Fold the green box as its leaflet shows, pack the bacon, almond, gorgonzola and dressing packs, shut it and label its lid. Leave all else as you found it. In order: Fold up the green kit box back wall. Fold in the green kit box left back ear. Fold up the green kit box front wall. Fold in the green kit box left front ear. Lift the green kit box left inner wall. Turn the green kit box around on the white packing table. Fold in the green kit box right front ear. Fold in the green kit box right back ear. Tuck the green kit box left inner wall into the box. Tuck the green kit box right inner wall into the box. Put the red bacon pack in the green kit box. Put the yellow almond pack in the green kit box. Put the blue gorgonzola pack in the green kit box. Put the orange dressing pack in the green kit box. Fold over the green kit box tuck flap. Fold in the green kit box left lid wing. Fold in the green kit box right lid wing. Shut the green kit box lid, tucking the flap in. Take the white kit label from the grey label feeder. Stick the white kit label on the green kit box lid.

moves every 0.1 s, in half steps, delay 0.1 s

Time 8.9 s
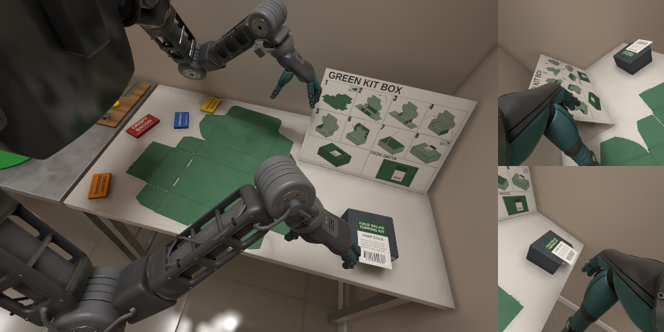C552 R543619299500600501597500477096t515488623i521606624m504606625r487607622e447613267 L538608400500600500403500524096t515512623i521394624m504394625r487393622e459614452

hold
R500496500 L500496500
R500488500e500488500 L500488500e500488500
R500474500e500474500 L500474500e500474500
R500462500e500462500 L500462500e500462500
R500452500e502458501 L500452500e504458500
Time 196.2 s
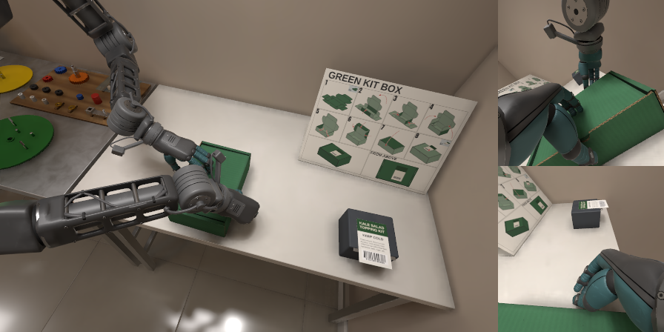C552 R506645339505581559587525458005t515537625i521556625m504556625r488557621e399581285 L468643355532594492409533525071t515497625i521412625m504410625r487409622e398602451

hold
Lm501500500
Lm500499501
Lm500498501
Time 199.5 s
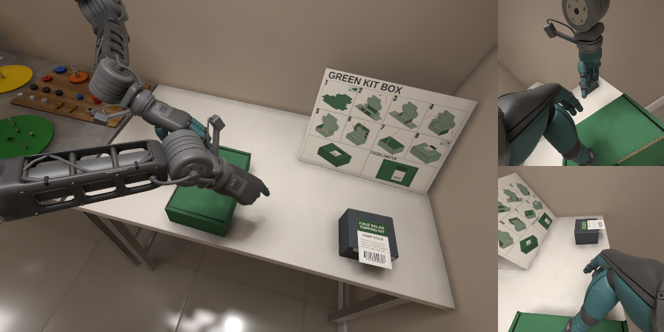C552 R506621339504581559587526458071t515488623i516606624m506543575r490540567e399557285 L467618355530595492408531525072t515497625i521410626m504409625r487409622e398577451

R477494475526518520500 L497498501
R463492462537528529500t500515501i500487501 Lt500490500i500511500m500512500r500512500
R459492457542532532500t500511500i500489500 L496496500t500490500i500512500m500512500r500512500
R458494459544532533500t500512500i500490500 L497496501t500491500i500512500m500512500r500512500
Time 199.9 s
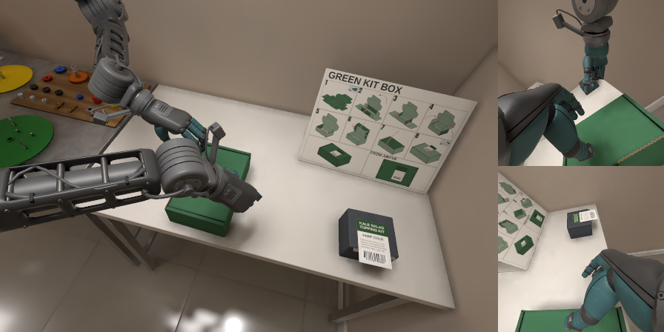C552 R501619335503571570578542454049t515505625i515594626m506544574r490540566e396558281 L467618355530595492408531525051t515487625i521421626m504421625r487421622e398577451

R455498460544532533500t500512500i500490500 L497496501t500491500i500513500m500512500r500512500
R455502460542530532500t500511500i500489500 L497496501t500490500i500513500m500512500r500513500
R455508460542530532500t500509500i500489500 L497496501t500489500i500507500m500511500r500506500
R457510461544530533500t500508500i500488500 L497496501t500488500i500506500m500506500r500506500
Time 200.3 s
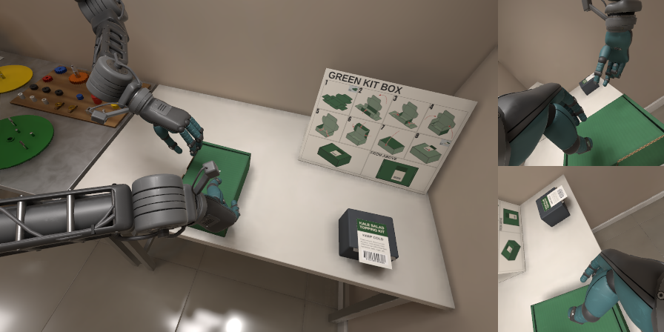C552 R493618327506548587554572457029t515518625i515580626m506544574r490540566e388562274 L466617355530595492408531525025t515476625i521436626m504436626r487436622e398577452

R454514462543530535500t500502499i500495499 Lt501497499i499505499m500502499
R454518462541530534500t501512497i501486497m500500498r500500498 L497498501t501489496i499509497m500504498
R454522462542532532500t500504499i500494499m501500500r501500500 L497496501t500496499i500503499m500502500
R453522463542532532500t501512497i501487497m500500498r500500498 L497496501t501489497i500504498m500503499
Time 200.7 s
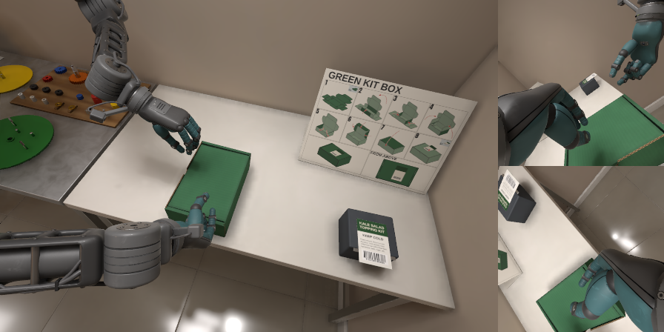C552 R484620319518523596526593473015t515526624i515569625m506544574r490540565e379566271 L466617355530595492408531525008t515466624i521445625m504442625r487442622e397577452

R453522463542530532500t500495501i500504501m500500501r500500501e457514487 L497496501t501486496i500506498m500504499
R465516471532524525500t500495501r500500501 Lt500502502i500496502m500498501
R482508487516512513500i499507502 Lt500504502i500498501m500498501
Lt500507502i500496501m500497501
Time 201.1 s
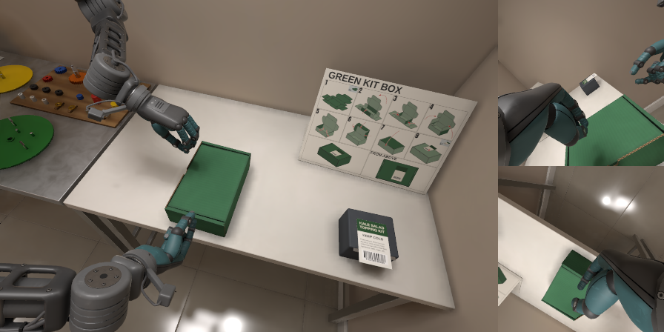C552 R476623311536501593501600498011t515529623i516565624m506543573r490540565e370569269 L465616355530595492408531525000t515457622i521446624m504446624r487442622e397577452

Li500498500m500499500
R500500500
R498500499500500500500 L498500499502500501500
R500500500 L499498502503500504500
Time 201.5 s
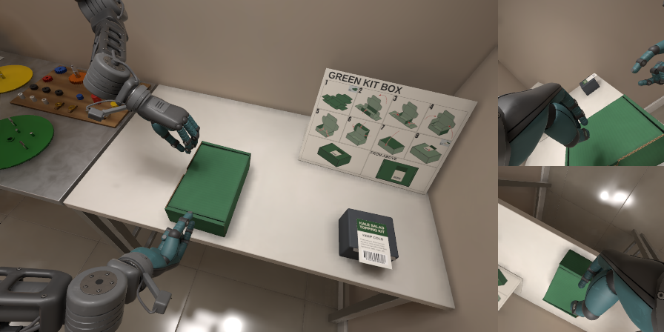C552 R475623311537500593500600500014t515526624i515568625m506543574r490540566e370569269 L466616355530595492408531525006t515464624i521443625m504443625r487442622e397577452

L500498504504502506500e489504495
L501498507504504509500e478510491
L497500510506506514500e470512487
L496500513507510517500e467514486
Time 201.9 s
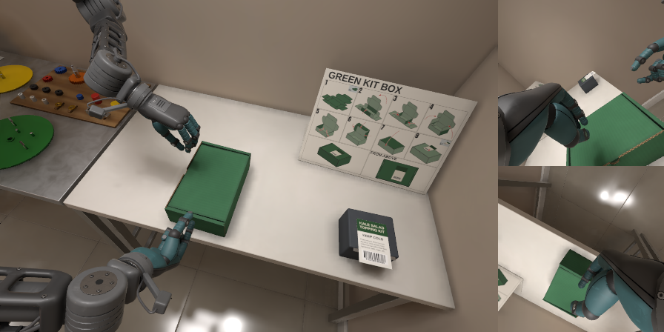C552 R475623311537500593500600500014t515526624i515568625m506543574r490540566e370569269 L465616356526596494408527527006t515464624i521443625m504443625r487442622e395578451

L495500520508512520500e459516484
L493500528508516520500e452516480
L492502534507518521500e447516480
L491504540504520520500e444514479
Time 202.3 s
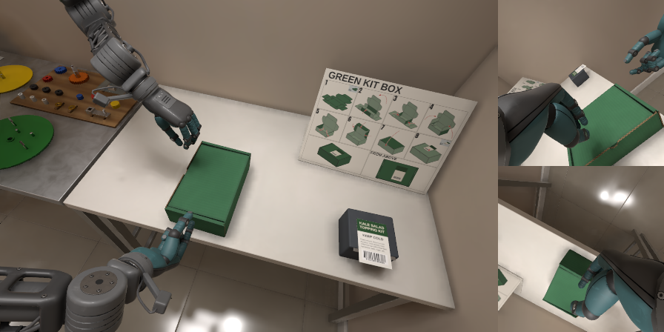C552 R475623311537500593500600500014t515526624i515568625m506543574r490540566e370569269 L464616360513599497408513536006t515464624i521443625m504443625r487442622e387581448

L490506547502522519500e441512479
L488506552500524513500e440508481
L488508556499524511500e442506482
L488510556496522507500e445504484
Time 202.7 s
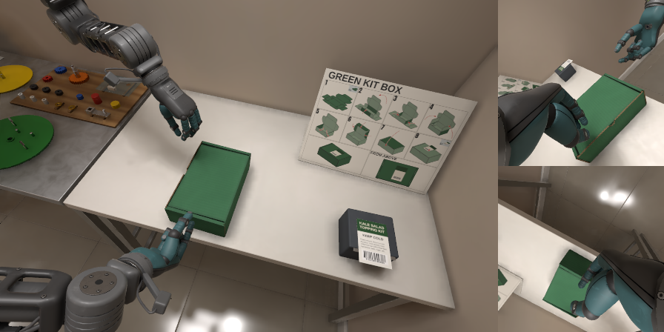C552 R475623311537500593500600500014t515526624i515568625m506543574r490540566e370569269 L461617370500600498413501550006t515464624i521443625m504443625r487442622e375584444

L487508554496518504500e450502484
L487508549497516501500e457500487
L487508543498512499500e465498489
L492506534500508500500e475498492
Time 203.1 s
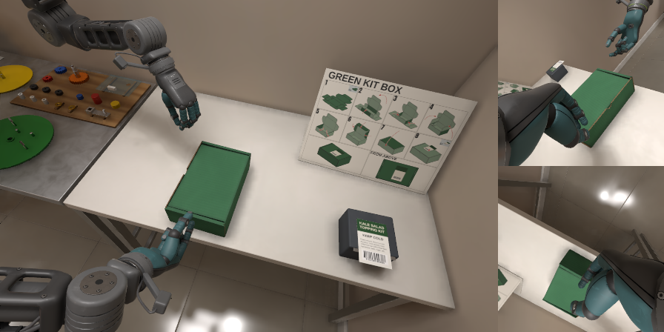C552 R475623311537500593500600500014t515526624i515568625m506543574r490540566e370569269 L458619381495600495421499561006t515464624i521443625m504443625r487442622e365584441

L495502520500506500500e486498493
L498500508
hold
hold
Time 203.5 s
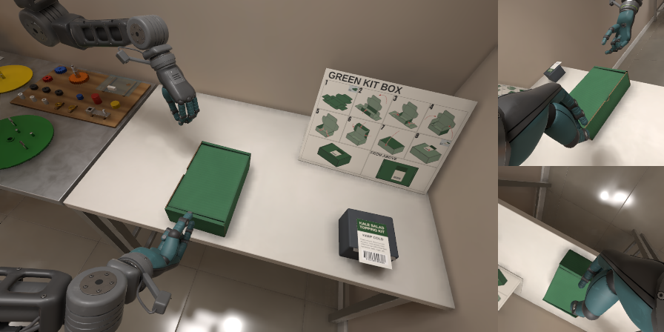C552 R475623311537500593500600500014t515526624i515568625m506543574r490540566e370569269 L457619385496600495424500565006t515464624i521443625m504443625r487442622e361584440

hold
B501500500
B506500500
B515500500
L503500499 B526500500
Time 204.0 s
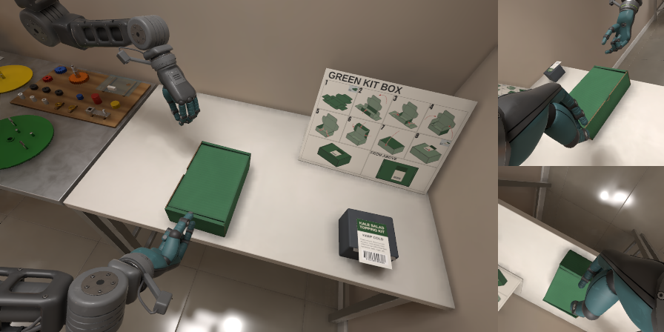C552 R476623311537500593500600500014t515526624i515568625m506543574r490540566e371569269 L458619385495600495424500565006t515464624i521443625m504443625r487442622e362584440

B536500500
B544500499
B551500499
B558500499
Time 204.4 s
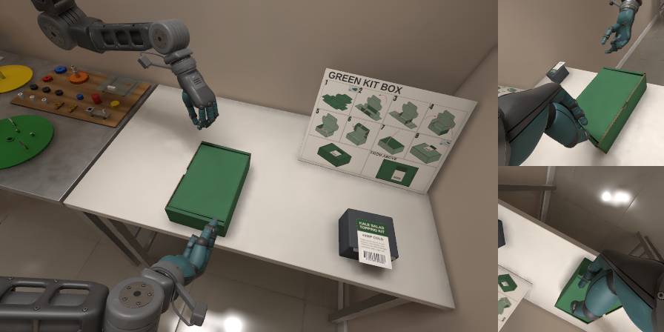C552 R491623307537500593500600500014t515526624i515568625m506543574r490540566e384569265 L473619382496600495424500565006t515464624i521443625m504443625r487442622e375584436

B564500500
B568500500
B571500500
B573500499
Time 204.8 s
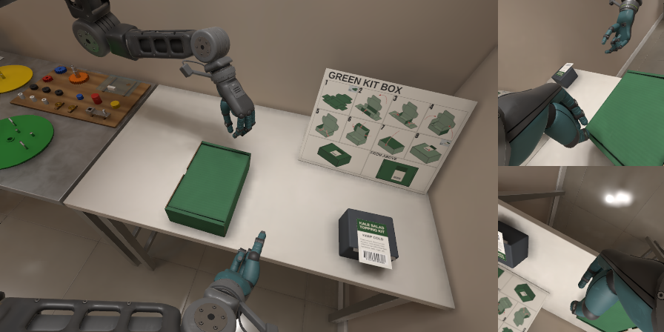C552 R518623301537500593500600500014t515526624i515568625m506543574r490540566e408569259 L499619375496600495424500565006t515464624i521443625m504443625r487442622e400584430

B573500499
B571500499
B568500499
B564500499
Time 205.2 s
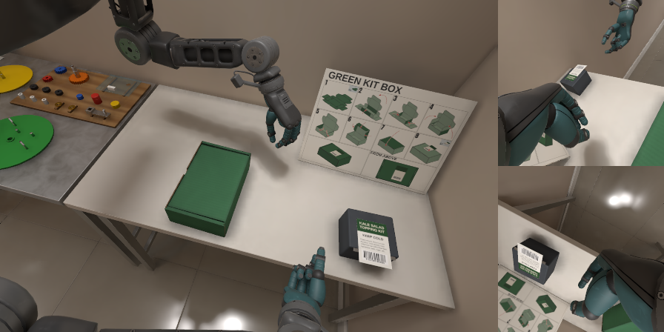C552 R547623293538500593500600500014t515526624i515568625m506543574r490540566e438569252 L529619368496600495424500565006t515464624i521443625m504443625r487442622e429584423

B558500500
B552501500
B544501500
B536500499
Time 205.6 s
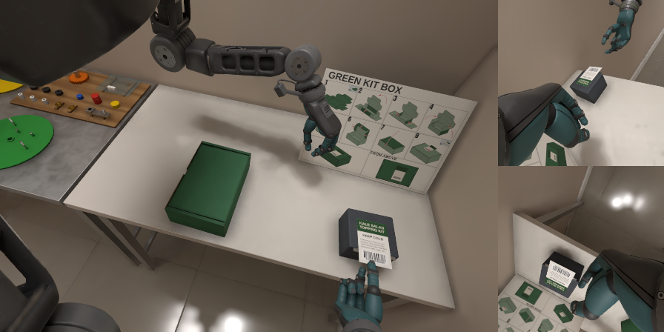C552 R570623288538500593500600500014t515526624i515568625m506543574r490540566e462569247 L552619362496600495424500565006t515464624i521443625m504443625r487442622e454584418

B526499500
B517500500
hold
hold
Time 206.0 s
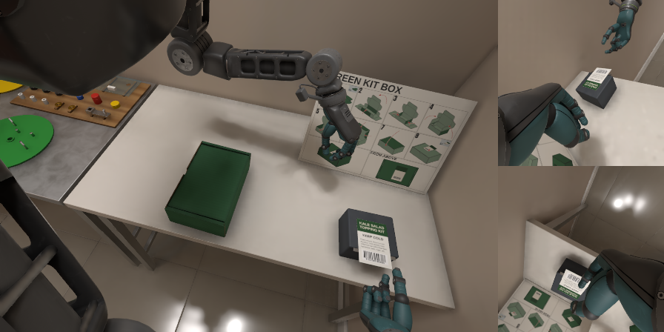C552 R580623285538500593500600500014t515526624i515568625m506543574r490540566e473569244 L562619360496600495424500565006t515464624i521443625m504443625r487442622e465584415

hold
hold
hold
hold
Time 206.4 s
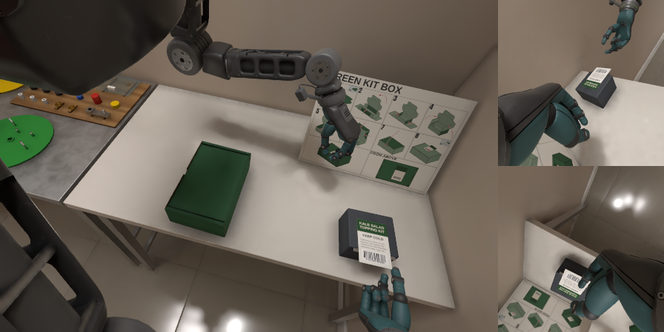C552 R579623286538500593500600500014t515526624i515568625m506543574r490540566e473569244 L561619360496600495424500565006t515464624i521443625m504443625r487442622e465584415

hold
R509540504
R519578512500498500500
R523586530
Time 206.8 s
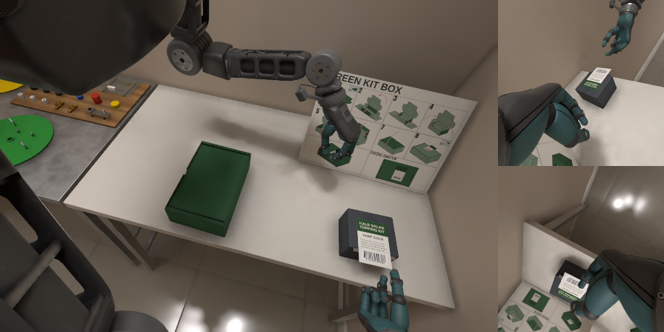C552 R580628286538500593500600500014t515526624i515567625m506543574r490540566e475569245 L561619360496600495424500565006t515464624i521443625m504443625r487442622e465584415

R523566538500498500500
R519538543
R515516541
R509504527
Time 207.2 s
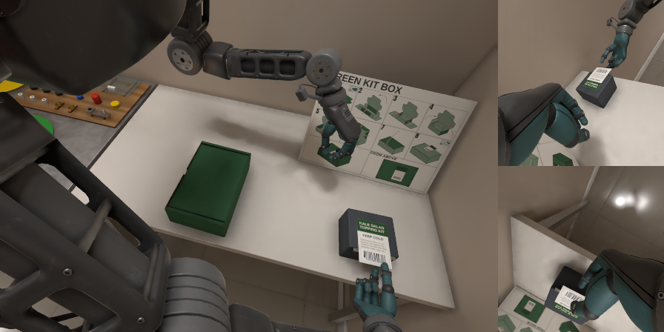C552 R585640294536499593500600501014t515526624i515567625m506543574r490540566e488568257 L561619360496600495424500565006t515464624i521443625m504443625r487442622e465584415

Rt500504500i500495500
hold
Ri500495500
Rt500503500i501495500
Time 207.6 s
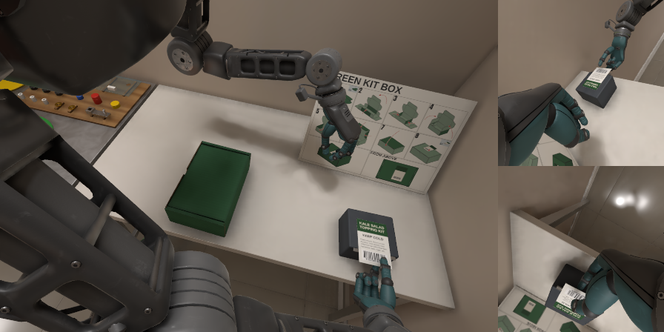C552 R585640296536500593500600500009t515529624i515563625m506543574r490540566e489568259 L561619360496600495424500565006t515464624i521443625m504443625r487442622e465584415

Ri501495500
R500500500t500503500i501495500
Rt499503500i500495500
Rt500503500i500495500
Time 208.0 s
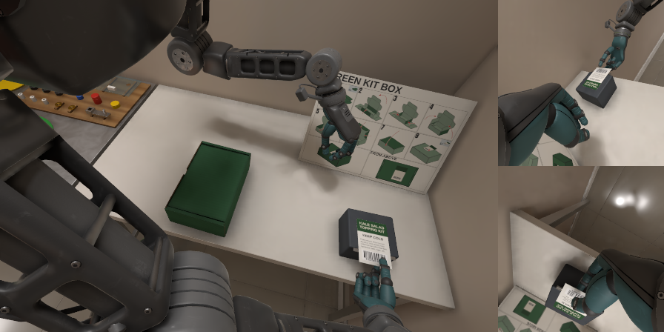C552 R585640296536500593500600500004t515532624i516558626m506543574r490540566e489568259 L561619360496600495424500565006t515464624i521443625m504443625r487442622e465584415

Rt500503500i500495500
Rt500503501i501495500
Rt500503501
Rt500504500
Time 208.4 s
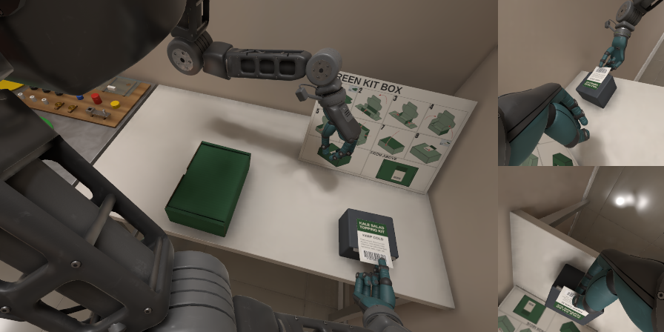C552 R585640296536500593500600500000t515536625i517552626m506543574r490540566e489568259 L561619360496600495424500565006t515464624i521443625m504443625r487442622e465584415

Rt500506500
Rt500504499i500498499
Rt501507498i501493498r500500499
Rt501511495i502487495m500500497r500500497
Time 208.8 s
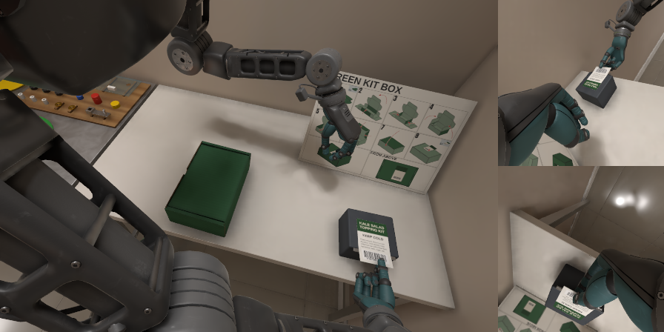C552 R585640296536500593500600500000t515539625i517552626m506543574r490540566e489568259 L561619360496600495424500565006t515464624i521443625m504443625r487442622e465584415

Rt501514494i502484493
R501498498m500500497r500500497
R497486492t501514495m500500497r500500497
R497470483m500500497
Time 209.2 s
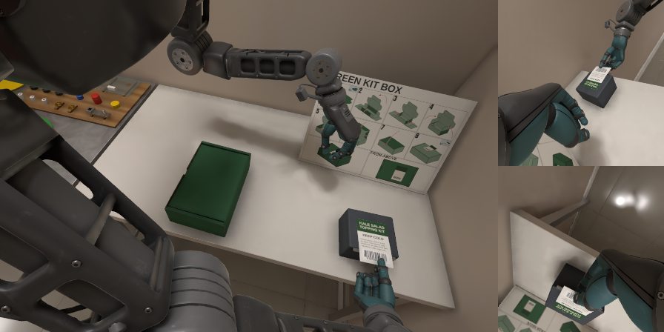C552 R585640296536500593500600500000t515540624i517550625m506544571r490540562e489568259 L561619360496600495424500565006t515464624i521443625m504443625r487442622e465584415

R494454468i502486495m500500497r500500497
R493442465m500500497
R494422468m500500497r500501497
R496406478e463488444
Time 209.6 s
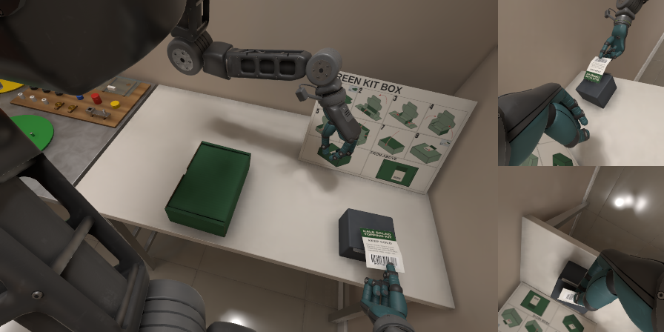C552 R584629290536500593500600500000t515540624i517550625m506544567r490540559e483569252 L561619360496600495424500565006t515464624i521443625m504443625r487442622e465584415

R499388488t502514495m500500497r500501498
R500388496
R500426500m500501498r500501499
R499472502
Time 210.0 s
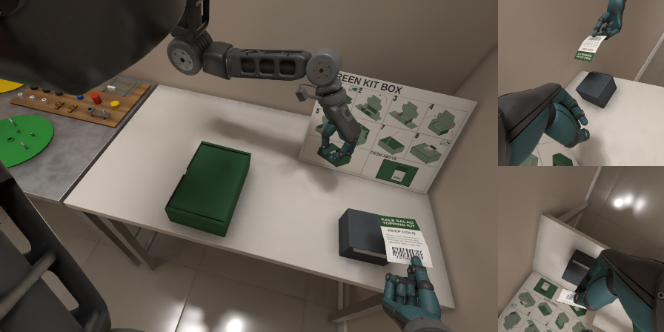C552 R584607288536501593500600499000t515539624i517549625m506544563r490542557e476566241 L561619360496600495424500565006t515464624i521443625m504443625r487442622e465584415

hold
hold
hold
R501500498e504488484
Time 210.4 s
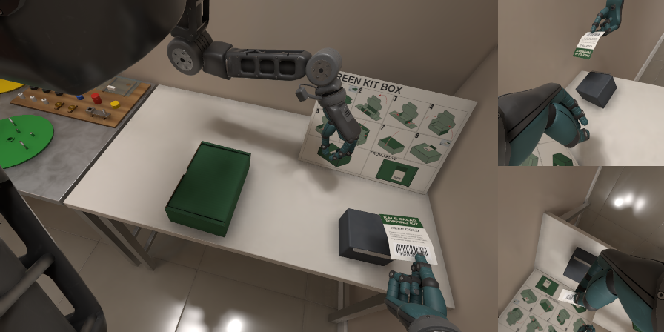C552 R584606288536500593500600500000t515539624i517549625m506545563r490542556e475566240 L561619360496600495424500565006t515464624i521443625m504443625r487442622e465584415

Re506476470
Re508468466
Re509468469
Re510468471
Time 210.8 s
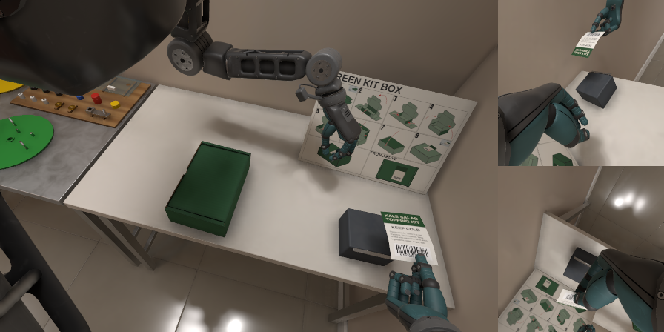C552 R584606288536500593500600500000t515539624i517549625m506545563r490542556e476562236 L561619360496600495424500565006t515464624i521443625m504443625r487442622e465584415

Re511470474
R509496527505506489500e502490492
R520492568516514477500e488524519
R521490597523522471500e479546538
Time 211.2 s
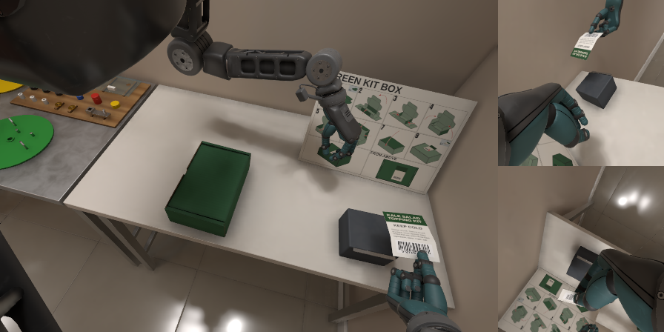C552 R585605291539496592505600503000t515539624i517549625m506545563r490542556e478557231 L561619360496600495424500565006t515464624i521443625m504443625r487442622e465584415

R518484598524526470500
R514478583522530473500
R510478574523532476500
R504478564523534480500
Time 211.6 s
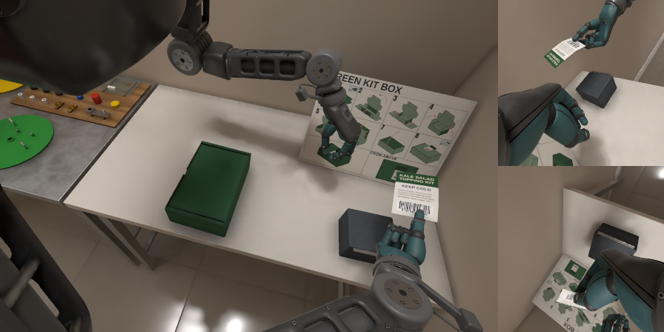C552 R589601310552472581526595516000t515539624i517549625m506545563r490542556e473567240 L561619360496600495424500565006t515464624i521443625m504443625r487442622e465584415

R498480557523536485500
R494482548521538488500
R489486539520540492500
R484490532518542496500
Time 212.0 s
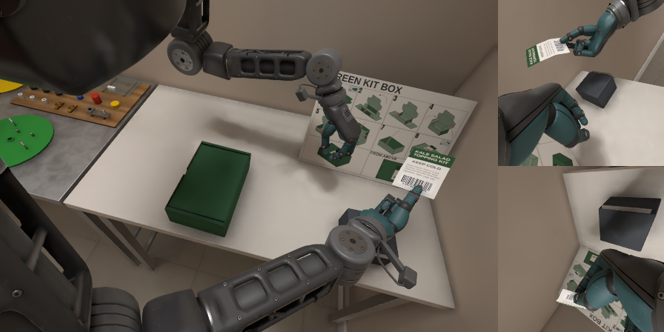C552 R589596320567455559541589522000t515539624i517549625m506545563r490542556e466576251 L561619360496600495424500565006t515464624i521443625m504443625r487442622e465584415

R478494522516542499500
R470502514515544505500
R464510513514544512500
R456516516513544515500
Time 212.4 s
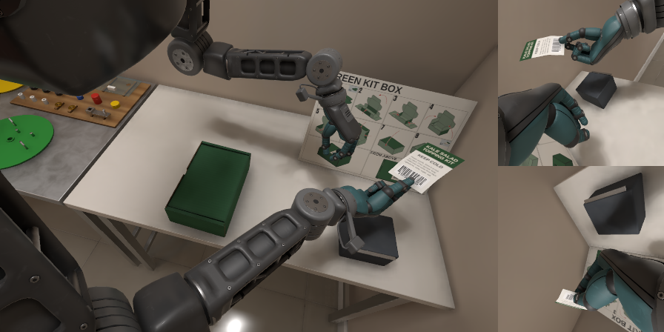C552 R585595323581451531546587519000t515539624i517549625m506545563r490542556e465576252 L561619360496600495424500565006t515464624i521443625m504443625r487442622e465584415

R450522511511542519500
R462518505505530516500
R481508502
hold
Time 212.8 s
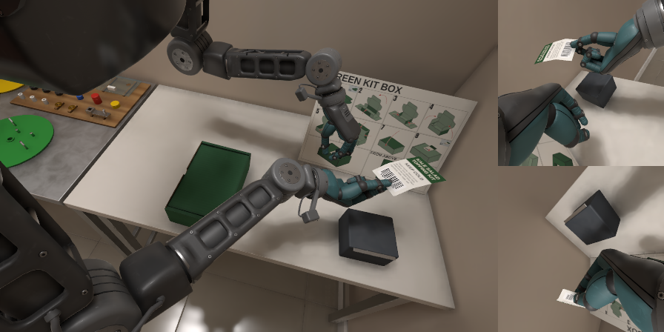C552 R577599324591460507539591513000t515539624i517549625m506545563r490542556e459581260 L561619360495600495424500565006t515464624i521443625m504443625r487442622e466584415

hold
hold
hold
hold
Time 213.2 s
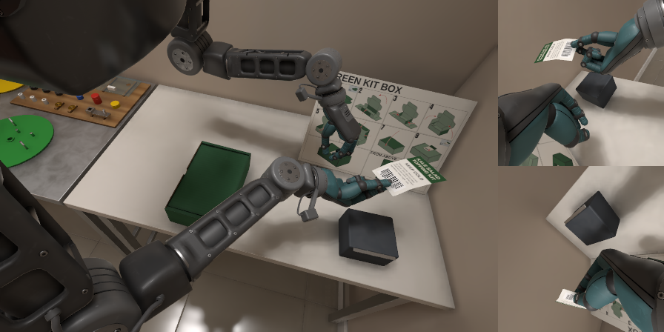C552 R577599324591460507539591513000t515539624i517549625m506545563r490542556e459581261 L561619360496600495424500565006t515464624i521443625m504443625r487442622e465584415

R502498501e508498497
R502498501
hold
Rt503514495r500501499
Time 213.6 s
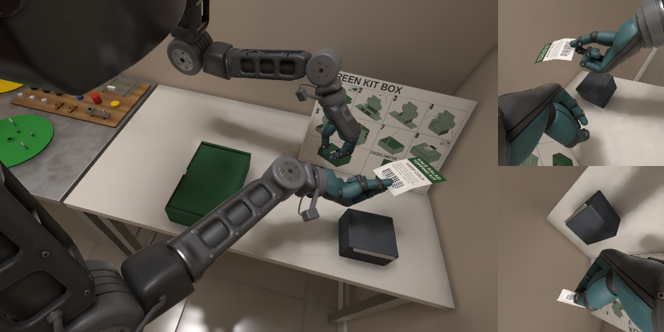C552 R577599324591460507539591513000t515539624i517549625m506545563r490542556e460580260 L561619360496600495424500565006t515464624i521443625m504443625r487442622e465584415

hold
B498500500
B490500500
B478500500
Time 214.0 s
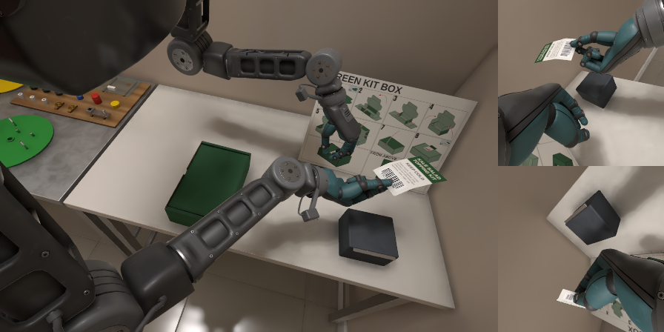C552 R577599324591460507539591513000t515539624i517549625m506545563r490543555e459580260 L561619360496600495424500565006t515464624i521443625m504443625r487442622e465584415

B463500501
B451500501
B442499501
B437499501
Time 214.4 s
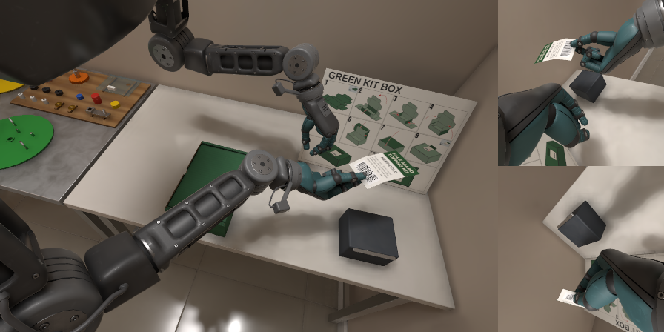C552 R561599329591460507539591513000t515539624i517549625m506545563r490543555e447580263 L545619364495600495424500565006t515464624i521443625m504443625r487442622e452584418

B435500502
B438500502
B444500501
B453500501
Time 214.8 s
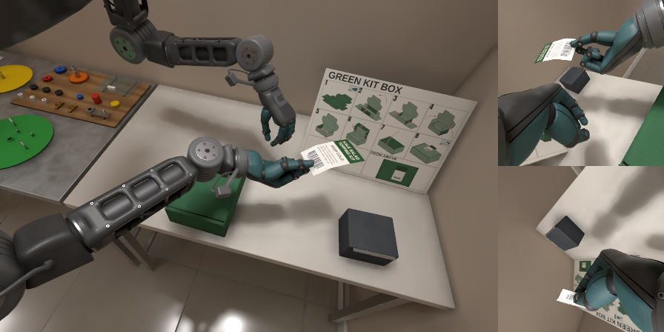C552 R535599335591460507539591514000t515539624i517549625m506545563r490543555e421580269 L519619371495600495424500565006t515464624i521443625m504443625r487442622e426584424

B465500501
B478500500
hold
hold
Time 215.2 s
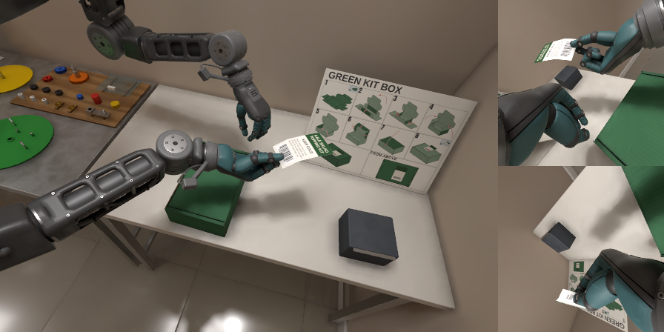C552 R522599338591460507539591514000t515539624i517549625m506545563r490543555e406580273 L506619374496600495424500565006t515464624i521443625m504443625r487442622e411584428

hold
hold
hold
hold
